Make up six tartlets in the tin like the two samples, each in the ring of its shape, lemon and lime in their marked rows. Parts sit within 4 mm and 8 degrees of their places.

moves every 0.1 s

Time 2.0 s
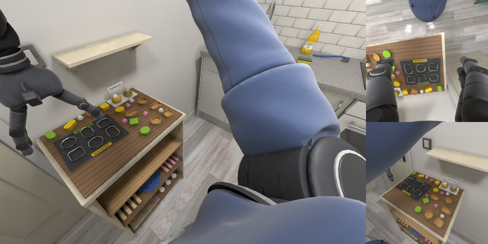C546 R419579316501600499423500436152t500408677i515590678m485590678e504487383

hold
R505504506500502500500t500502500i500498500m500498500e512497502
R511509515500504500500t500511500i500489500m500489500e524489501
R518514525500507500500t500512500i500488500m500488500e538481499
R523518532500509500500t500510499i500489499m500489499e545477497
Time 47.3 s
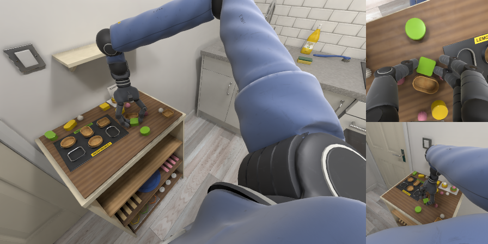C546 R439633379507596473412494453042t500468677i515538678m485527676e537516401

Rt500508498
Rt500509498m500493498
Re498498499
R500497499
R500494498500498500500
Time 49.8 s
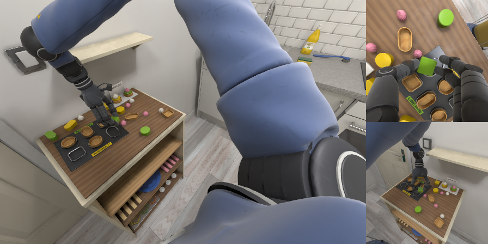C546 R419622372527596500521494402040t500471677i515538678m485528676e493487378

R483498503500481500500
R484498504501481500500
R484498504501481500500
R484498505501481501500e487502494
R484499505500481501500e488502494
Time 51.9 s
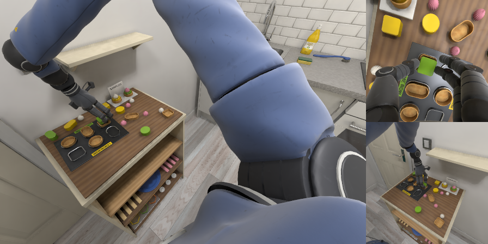C546 R401628380517596521590494456040t500471677i515538678m485528676e479486370

R500507499e499518511
R501505499e500516510
Re499510506
R500499498
hold
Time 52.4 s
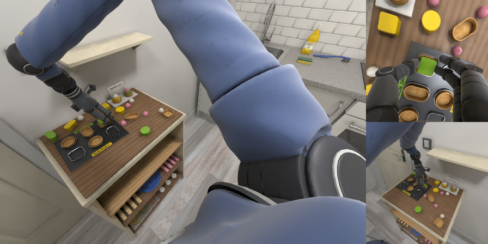C546 R401630380516596521590494456040t500471677i515538678m485528676e480491374

hold
R500500499t500499500m500493498
Rt500499500m500498500
Ri500501500m500501500
Rt500499500i500503500m500503500
R500498499t500498500i500504500m500504500
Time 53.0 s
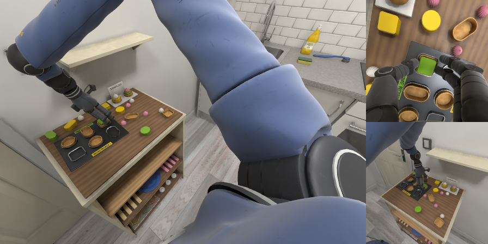C546 R401631380516596521590494456043t500469677i515539678m485530676e480491374

R500495499t500496500i500505500m500504500
R500491499t500487499i500508500m500510501
R500487498t500490499i500504500
R504486499i500501500m500507501
R509486501i500496500m500503501
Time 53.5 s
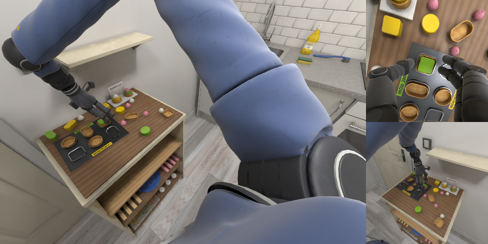C546 R401626380516596521590494456063t500457676i515546678m485540677e482489373

R513489504500500499500
R516492505m500501501
R517495505
R517496504500502500500i500499500
R517497504499507501500
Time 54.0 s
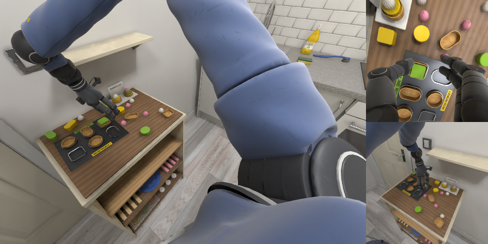C546 R409623383517596521589494456063t500457676i515542678m485542678e489486376

R516497505498512502500
R517497506497515503500
R517497506496516504500
R518497505497517504500
R518498505497517504500e527508513
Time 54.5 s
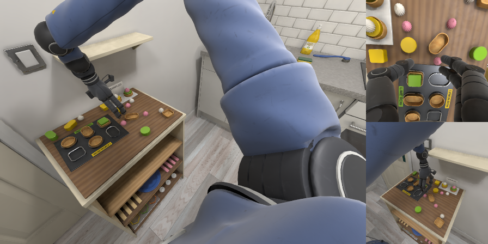C546 R418622386515598511575496434062t500457676i515542678m485542678e503489383

R517498505497517504500
R517498505497517504500
R518498505498516504500
R518499505498516504500
R517500505498517505500
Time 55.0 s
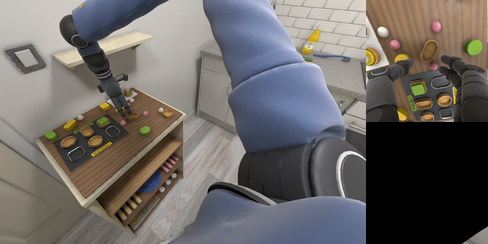C546 R427621389510599503552497415062t500457676i515542678m485542678e519493389

R516502505499517505500
R513505503499517505500
R509507501499516505500e522513509
R504506500500513504500
R501503499500510503500
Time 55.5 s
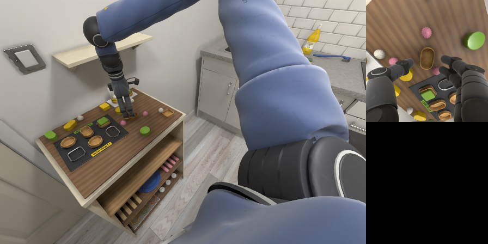C546 R432625391502600500526499403062t500457676i515542678m485542678e532498394

R500502498
hold
R500499499500500500500
hold
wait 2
R500505498500501500500t500505500i500495500m500495500
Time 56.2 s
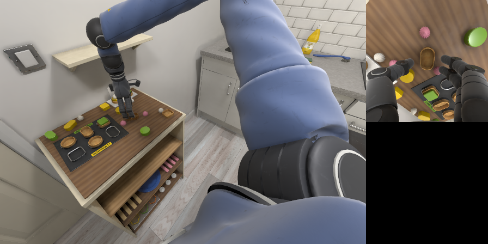C546 R433626391501600499521499402062t500457676i515542678m485542678e534500395

R499512498
R499515499501501500500t500505500i500495500m500495500
R499513499t500505500i500495500m500495500
R500510498t500505500i500495500m500495500
R501507498t500505500i500495500m500495500
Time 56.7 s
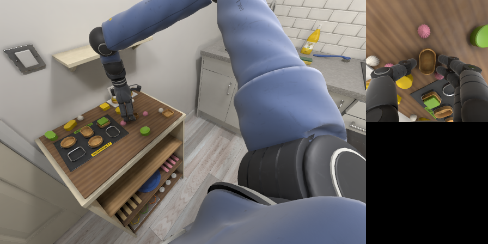C546 R432632391501600500520500402050t500463676i515536678m485535678e532504396

Rt500505500i500495500m500495500
R500500499t500505500i500495500m500495500
Rt500505500i500495500m500495500
Rt500499500i500495500m500499500
R500497499t500502499i500498499m500498499
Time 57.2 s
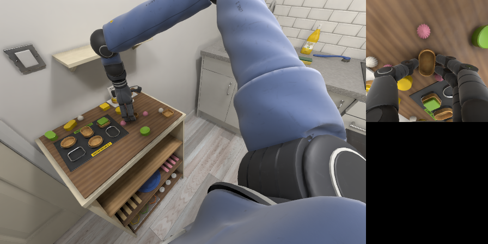C546 R432634391501600500520500402038t500469677i515529678m485530679e532505397

R500496499t500507498i500496498m500495498
R500493499500501500500t500512497i500494498m500492498
R499490498500502500500t500512497i500493498
R496485494500508500500m500492498e499495498
R494483488500514500500i500492498e496494497
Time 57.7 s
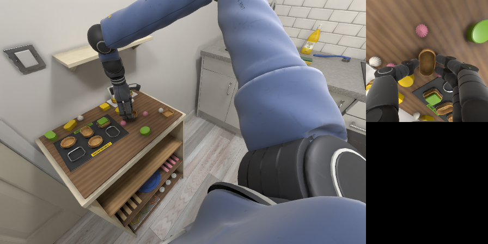C546 R431629390500600500512500401036t500470676i515529678m485529678e532503396

R490484481500518500500m500491498e492496497
R487489476500519500500e488499498
R484492474500519500500
R484494473500519500500
R484495473500519500500
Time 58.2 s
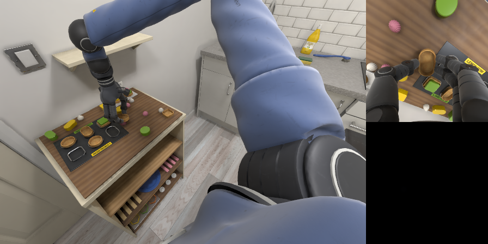C546 R425625378501600500477500403036t500470676i515529678m485529678e526501395

R485496472500519500500
R485497472500519500500
R485499473500519500500e482504499
R487503477499519500500e483506499
R490507483499519500500e488510502
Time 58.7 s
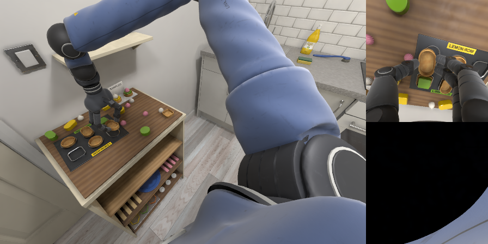C546 R418625366501600500445500417036t500470676i515529678m485529678e516502394

R495508490500516501500e493511503
R498506496500511501500
R500503498500506500500
R500501499
hold
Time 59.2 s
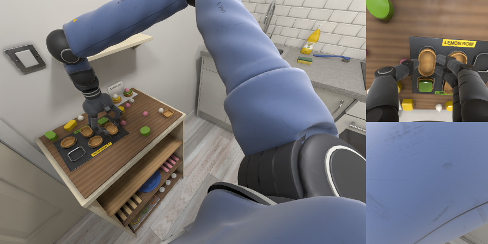C546 R416628364501600500433500426036t500470676i515529678m485529678e513506394

hold
hold
R500502499
R500506498
R500507498
R500506498
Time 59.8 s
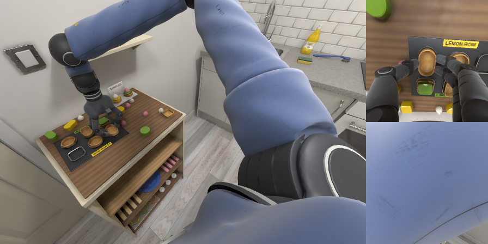C546 R416631364501600500433500425036t500470676i515529678m485529678e513507395

R500505499
R500503499
R500501499
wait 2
R500500498t500508498i500494499m500494499
Rt500503500i500498500m500498500
Rt500499500i500501500m500501500
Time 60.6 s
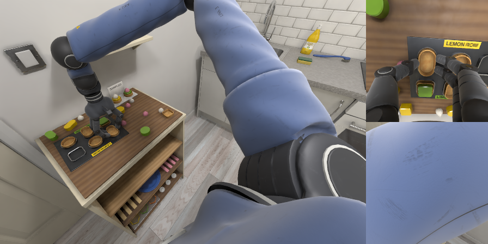C546 R416633364501600499433500425037t500470677i515529678m485529678e512509395

R500499499t500498500i500502500m500502500
R500494499t500497500i500503500m500503500
R502489500t500496500i500504500m500504500
R510483504t500488500i500512500m500512500
R522481509t500486500i500513500m500514500e528491502
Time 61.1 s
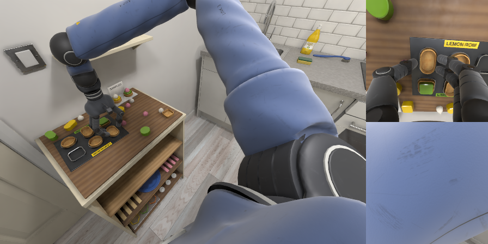C546 R418629365501600500433500425049t500464677i515535678m485535678e515507395

R535484516500501501500i500511500e542492504
R544490521500502500500
R548492524
R548494524500501499500e554504505
R548495524e554503502
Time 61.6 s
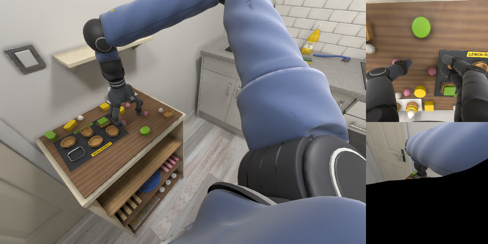C546 R440624376500600499432499427070t500453677i515546678m485546678e541505397

R548495523501501500500e554505500
R549496523501502499500e554508499
R549495524500502499500e553509497
R549497524e553511495
R547498523500501499500e551512494
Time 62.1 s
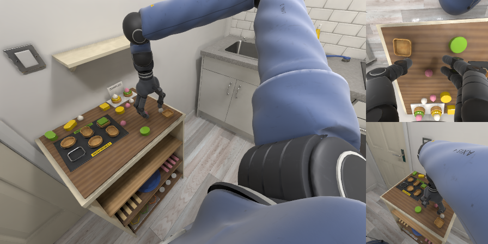C546 R463622388499600499430499428070t500453677i515546678m485546678e570508396

R542500520501502499500e543513494
R534502516e535513495
R521506509e520510497
R509508504
R502505501
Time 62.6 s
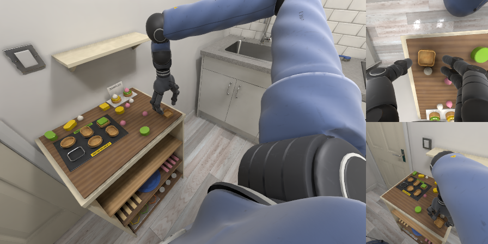C546 R480625397499600500429499429070t500453677i515546678m485546678e585513394

R500502499
R500499498500501500500
hold
hold
R500499499
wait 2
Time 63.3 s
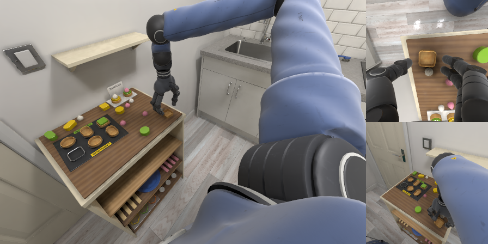C546 R480626397500600500429500430070t500453677i515546678m485546678e585514394

R500505498t500505500i500495500m500495500
R500511498
R500514498501501500500t500505500i500495500m500495500
R500513499t500505500i500495500m500495500
R500510498500500500500t500505500i500495500m500495500
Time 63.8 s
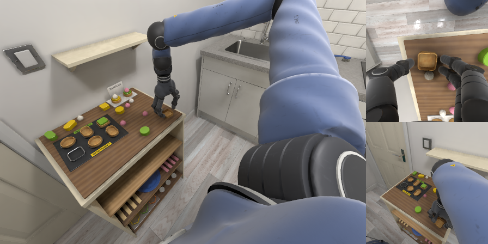C546 R481631397500600500428500431060t500458677i515540678m485541678e584517395

R500507499t500505500i500495500m500495500
Rt500505500i500495500m500494500
Rt500505500i500495500m500494500
R500498498t500506500i500495500m500494500
Rt500501500i500499500m500499500
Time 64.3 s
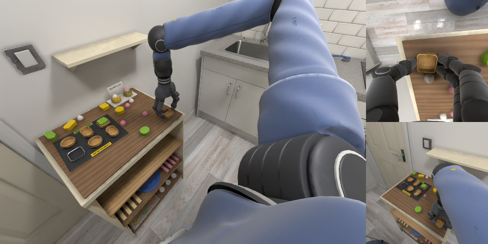C546 R481634397500600500428500430047t500464677i515534678m485534679e584518395

R499497498t500505499i500497499m500497499
R499496499t500509497i500494498m500493498
R499491498t500512497i500491498m500491498
R496487496500498500500m500491498e499495499
R486485490500493500500t500511497i500491498m500490498e489488500
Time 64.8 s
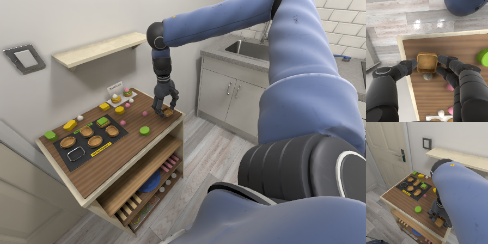C546 R479630396500600500430500429045t500466677i515534678m485533678e584516395

R476487483500487500500
R468489476500483500500
R464492474500482500500
R462494472500482500500e460487504
R462495472500482500500e458487503
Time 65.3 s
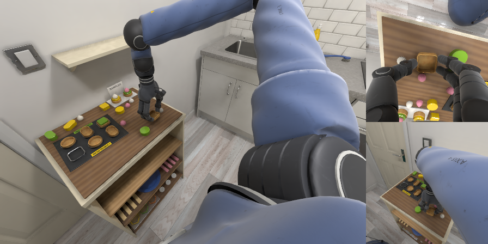C546 R462626384500600500455500411045t500466676i515534678m485533678e566509397

R462495472500482500500e459490502
R462496472500482500500e460493502
R461496472500482501500e459493500
R462496472499483501500e459493498
R462497472499483500500
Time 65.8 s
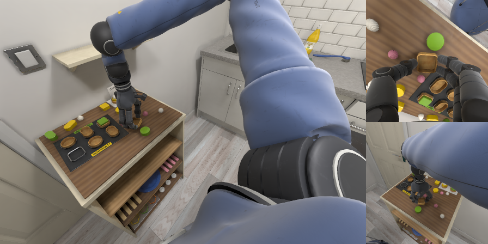C546 R444625372500600500482500402045t500466676i515534678m485533678e543503397

R462497472500482500500
R462497472500482501500
R462497472500482501500e460495493
R462498473500482501500e459494491
R462498473500482500500e458496490
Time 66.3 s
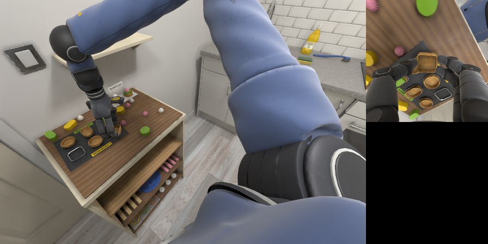C546 R422624357500600500519500402045t500466676i515534678m485533678e519499393

R462498472500482500500e458498489
R462498472500482501500e459498487
R462498472500483501500e460498486
R462498472500483501500e460499485
R462499472500482500500e460500484
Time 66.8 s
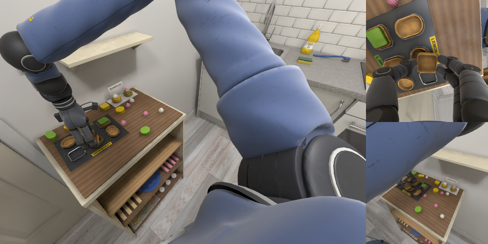C546 R402624342500600500549500413045t500466676i515534678m485533678e496497385

R463501473500482500500e461501483
R467503476500482501500e466502484
R473504480500483501500
R484506487500485501500
R493507494500489501500
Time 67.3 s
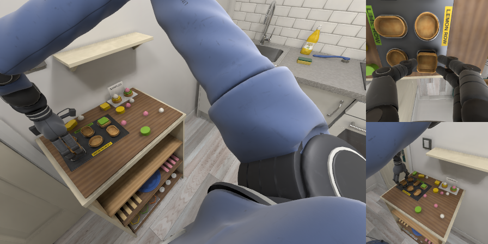C546 R389627333500600500573500431045t500466676i515534678m485533678e480497377

R499505498500494501500
hold
hold
hold
R499503499
R500506500
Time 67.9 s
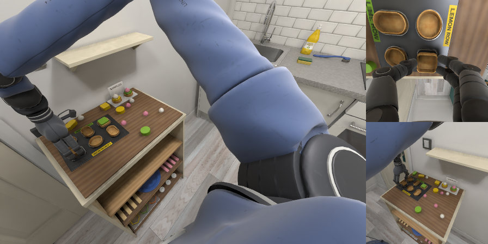C546 R389628333499600500575500434045t500466676i515534678m485533678e479498377

R500508500
R500507499
R500506499
R500504499
hold
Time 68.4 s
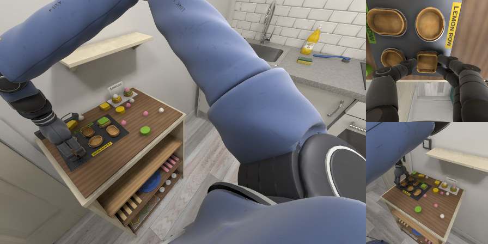C546 R389632334499600500575500434045t500466676i515534678m485533678e478500378

R500500498
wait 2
Rt500508498i500493499m500493498
R500501499t500503500i500498500m500498500
Rt500499500i500501500m500501500
R500500499t500498500i500502500m500502500
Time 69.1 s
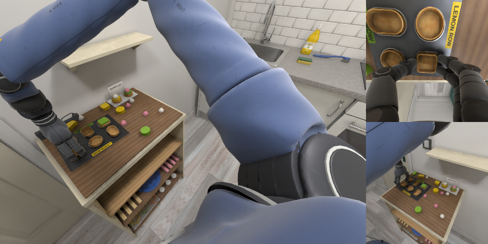C546 R389632334500600499575500434046t500465677i515534678m485533678e478501378

R500495498t500497500i500504500m500504500
R499489500501499500500t500496500i500505500m500504500
R493483508502495499500t500495500m500505500e497487491
R485481518503491498500i500503500e492484486
R476483530503488497500t500498500e486487484
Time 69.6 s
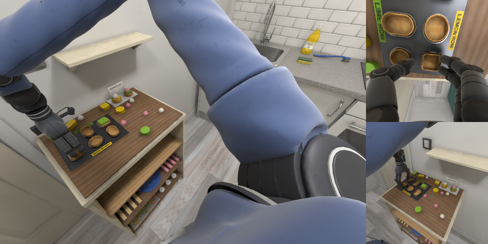C546 R386627337501600502579500439058t500459677i515539678m485539678e477495375

R470489539504488497500
R467492545504488498500
R467494545504488498500
R467495545505488498500e474501481
R468496543505488498500e472502479
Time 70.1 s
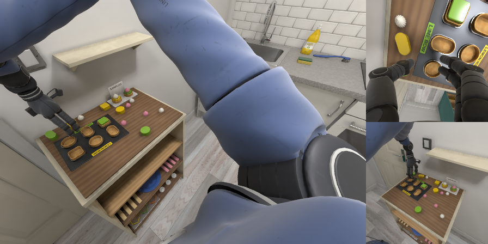C546 R371623358504600506590499456059t500458677i515540678m485540678e467494366

R471499538505488499500e474505482
R477503530505488499500
R486507519505490500500
R494508507504493500500e492513501
R498506501503496501500e498514507
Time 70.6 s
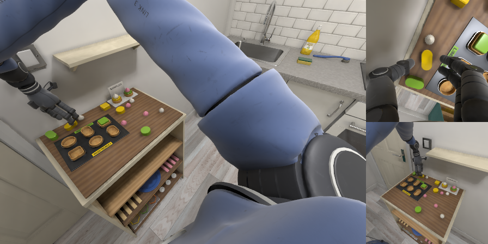C546 R360626375505599514597499476059t500458677i515540678m485540678e458497360

Re499513507
hold
R500499498
hold
hold
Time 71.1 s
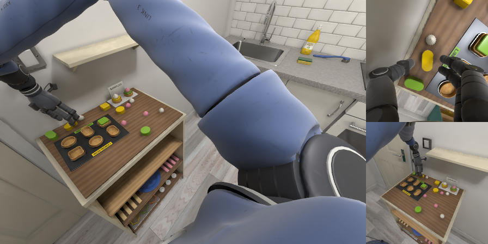C546 R359627374504599516597500477059t500458677i515540678m485540678e458499362

R501504499t500505500i500496500m500496500
R501510499i500495500m500495500
R501513498t500505500m500495500
R500512498t500506500i500495500m500495500
R500510498t500506500i500495500m500495500
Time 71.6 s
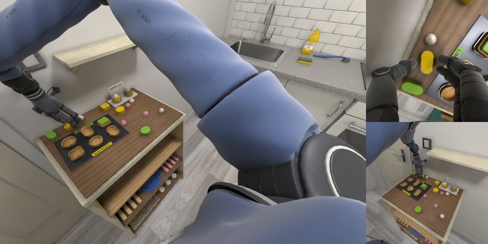C546 R360632374504599516597500477048t500464677i515535678m485535678e458502363

R500507499t500506500i500495500m500495500
Rt500506500i500495500m500495500
Rt500506500i500495500m500495500
Rt500506500i500495500m500495500
Rt500506500i500495500m500495500
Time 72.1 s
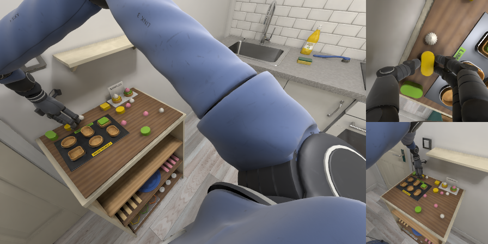C546 R360634375504599516597500477031t500473677i515527678m485528678e457503364

Rt500501500i500495500m500495500
Rt500503498i500498499m500498499
R500498498t500508497i500496498m500495498
R500496498t500513496i500494498m500493498
R500494499i500493498m500492498
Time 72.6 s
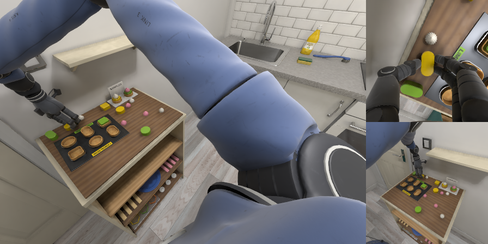C546 R360633374504599516597500477028t500476676i515526678m485526678e457503363

R501492499500502500500i500492498
R503489498500508500500
R507486497500514500500
R512487496500518499500m500491497
R517489496500519499500
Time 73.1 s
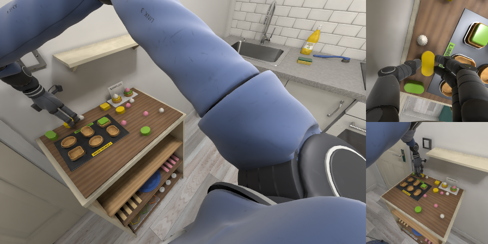C546 R363628374506599515592500460028t500476676i515526678m485527678e459501364

R519492495500520500500
R521493496500520500500
R521495495500519500500
R521496495500519499500
R520496495500519499500e508498505
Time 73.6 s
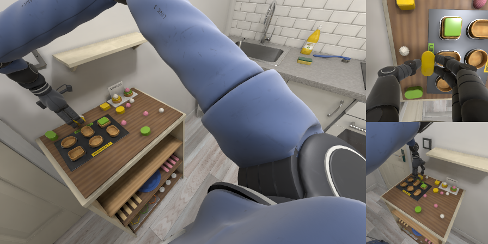C546 R374625372511599511569500428028t500476676i515526678m485526678e466502370

R520496495500519499500e508489500
R521495495500520500500e510491502
R522496495500520500500
R521496496500519500500e513501509
R521497496499519499500e511493504
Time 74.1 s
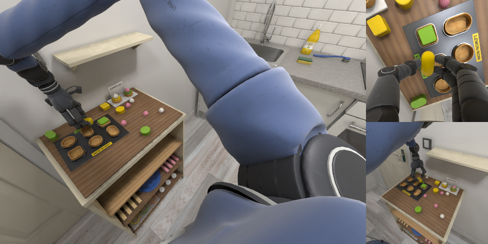C546 R386624370515599507540500408028t500476676i515526678m485526678e474497373

R521497495499519499500e512493504
R521496495500519500500e515499509
R521496496500519500500
R521496496500520500500
R521498496499520499500
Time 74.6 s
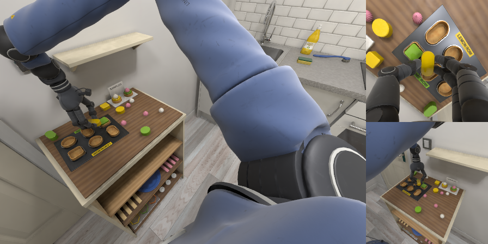C546 R397623368516599501505500400028t500476676i515526678m485526678e483496378

R521498495499519499500e517499508
R521498495500519500500e517492504
R521497495500519500500e519496507
R522497495500519500500e522505513
R522499496499519500500e523509515
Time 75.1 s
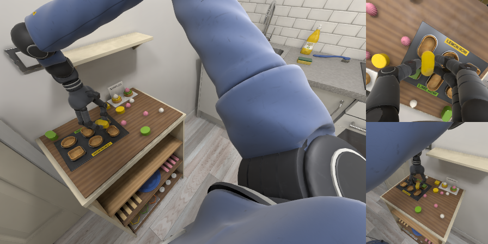C546 R408622366516599495471500404028t500476676i515526678m485526678e494495383

R521500496499519500500e523510514
R520501496499520500500e523511514
R517504495500520499500
R513505496500519499500
R506506497500515500500
